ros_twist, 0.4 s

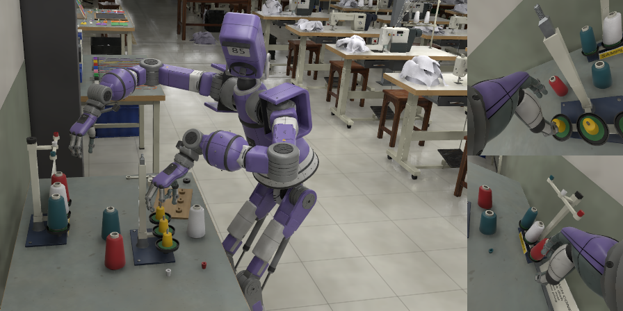R 610 -250 222, 0 0 -100, 89 45 0, 42, tips 15 18 124, 23 75 126, 7 75 125, -10 40 66. L 509 195 192, 3 0 -100, -99 -13 -3, 71, tips 15 -4 124, 24 -90 126, 6 -90 125, -10 -40 65. Base. Camera 1189 1596 985, -52 -77 -37, -84 53 6

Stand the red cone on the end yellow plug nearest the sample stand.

right_twist: {linear: {x: 0.000, y: 0.000, z: 0.000}, angular: {x: 0.00, y: 0.00, z: 0.00}}
right_gripper: {position: 0.042}
right_thumb: {thumb_x: 0.000, thumb_y: 0.000, thumb_z: 0.000}
right_index: {index_x: 0.000, index_y: 0.000, index_z: 0.000}
right_middle: {middle_x: 0.000, middle_y: 0.000, middle_z: 0.000}
right_ring: {ring_x: 0.000, ring_y: 0.000, ring_z: 0.000}
left_twist: {linear: {x: 0.112, y: 0.091, z: 0.057}, angular: {x: 0.00, y: 0.02, z: -0.60}}
left_gripper: {position: 0.072}
left_thumb: {thumb_x: 0.000, thumb_y: 0.000, thumb_z: 0.000}
left_index: {index_x: 0.000, index_y: 0.000, index_z: 0.000}
left_middle: {middle_x: 0.000, middle_y: 0.000, middle_z: 0.000}
left_ring: {ring_x: 0.000, ring_y: 0.000, ring_z: 0.000}
cmd_vel: {linear: {x: 0.000, y: 0.000}, angular: {z: 0.000}}
